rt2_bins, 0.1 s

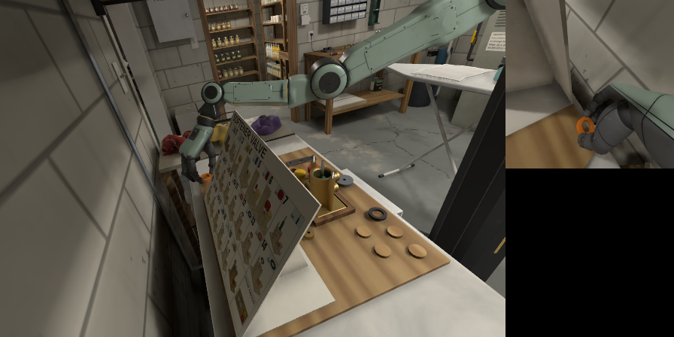R 840 181 61, 0 0 -100, 54 84 0, 34, tips 20 27 149, 31 79 150, 8 80 150, -14 51 67. Base. Camera 499 752 476, 24 -80 -55, -97 -20 -13

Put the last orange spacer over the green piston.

0 128 128 135 128 128 128 213 128 128 128 128 128 128 128 128 128 128 128 128 128 128 128
